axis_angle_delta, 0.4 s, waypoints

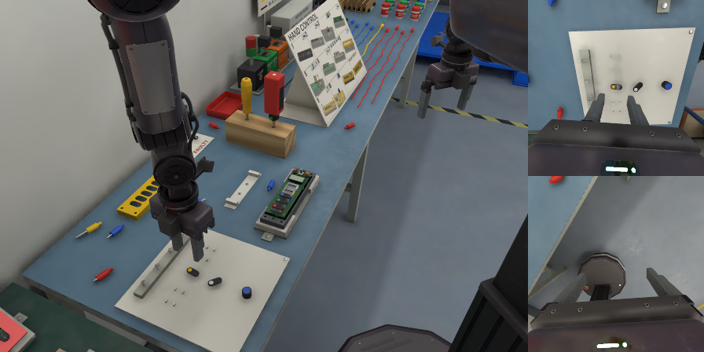R 402 -186 935, 0 0 -100, 0 -100 0, 110. L 223 510 864, 0 1 -100, -78 -63 0, 41. Base. Camera -353 550 1493, 74 -25 -63, -33 -94 -1

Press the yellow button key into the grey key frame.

right position: 0.0 0.0 0.0
left position: 0.0 -0.2 -6.2; rotation: -0.69 0.72 -0.10 0.3
base: 0.0 0.0 0.0
